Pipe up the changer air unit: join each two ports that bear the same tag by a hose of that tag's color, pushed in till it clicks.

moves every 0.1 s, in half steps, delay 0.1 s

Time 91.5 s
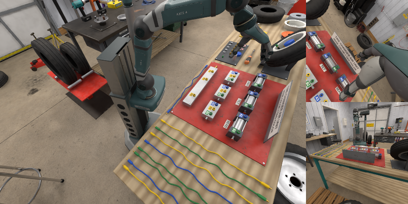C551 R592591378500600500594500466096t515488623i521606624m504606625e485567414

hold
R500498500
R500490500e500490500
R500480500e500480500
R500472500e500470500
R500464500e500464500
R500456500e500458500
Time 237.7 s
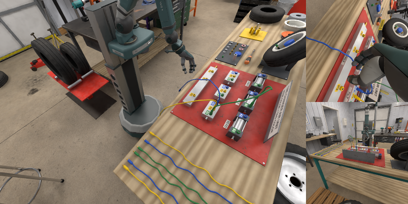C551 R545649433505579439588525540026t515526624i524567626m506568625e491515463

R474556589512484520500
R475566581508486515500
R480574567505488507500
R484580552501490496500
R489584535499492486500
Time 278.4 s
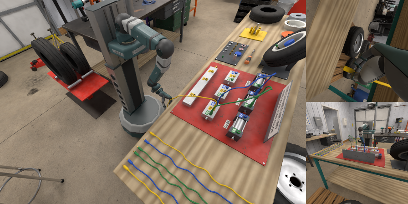C551 R511720411499561421599512509005t514533624i524555625m507551625e509600423

hold
Ri498494498
R500486500503500503500t502515495i498492497m499493496
R500462500506500505500t502513496i498493498m500494497
R501432498509500511500t502515495i498492497m500493497
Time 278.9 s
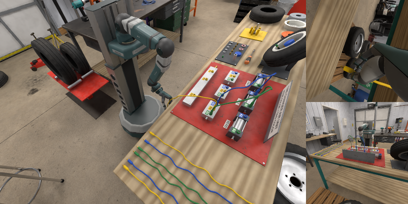C551 R511718411498563422599513509004t514534624i524555626m506550625e509599422

R503406497515500516500t502516495i498491497
R503390497518500518500t502517494m499492496
R501386496518500518500t502520493i498490496
R501386496518500518500t503522492i497489496m498490495
R501386496518500518500t503523492i497488496
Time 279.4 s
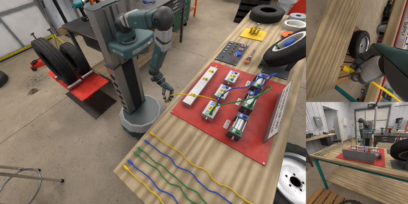C551 R511693411489572431596526512003t514534624i524555626m507550625e507564424

R501386496518500518500
R501386496518500518500i497488495
R507386495515500516500
R517388496511498512500
R531394495505494504500
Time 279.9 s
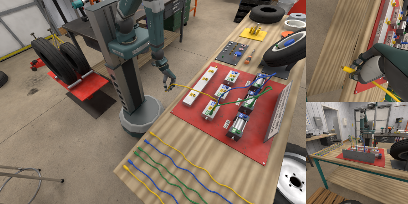C551 R512663411478579442591538517002t514535624i524555626m505548625e490525441

R546402492497492497500
R563412491489488488500
R577426490481488479500t503519493i498488496m501492496
R587442488477488472500t502513496i499491497m501495498
R592458484473488467500t502512497m501496498
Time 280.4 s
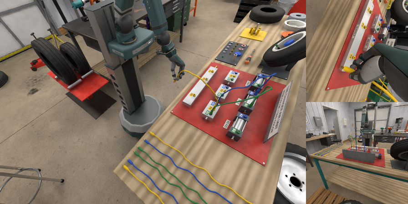C551 R527640409491575434592531522002t515535624i524556626m506548625e477510458

R595486476470490461500t501515496i498490497m499494497
R591520465469492460500t502518494i497490496m499493496
R577552463473496464500t502520493i497488496m498491496
R556568472479498472500t502522492i497487495m498490495
R533570483487498481500t503524491i497486495m499490494
